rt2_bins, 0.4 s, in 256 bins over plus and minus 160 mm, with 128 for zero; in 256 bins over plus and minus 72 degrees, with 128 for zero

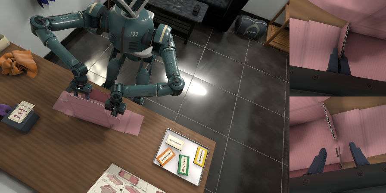R 495 -112 58, 33 2 -94, 6 -100 0, 56. L 519 105 33, 29 1 -96, 5 -100 0, 3. Base. Camera 850 302 974, -49 -7 -87, -33 94 11

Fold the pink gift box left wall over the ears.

0 129 129 111 130 106 128 143 126 128 125 128 125 128 246 128 128 128
